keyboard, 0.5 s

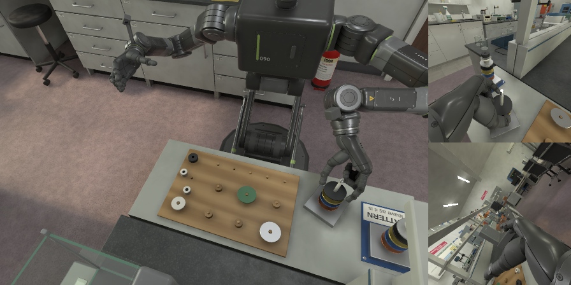R -251 469 643, 64 -15 -75, -76 -2 -65, 96, tips 15 -12 123, 21 106 124, 4 106 125, -13 107 122, -28 104 102. L 277 612 323, -40 81 -42, -71 2 71, 36, tips 15 -11 124, 15 -82 126, 6 -44 74, -10 -40 66, -22 -39 59. Base. Camera 1513, -4 78 62, 100 5 0

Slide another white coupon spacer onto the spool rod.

L> a32 r60 w5 e3 x12 thumb 0 -3 0 index 0 6 0 middle 0 0 1 little 0 0 1
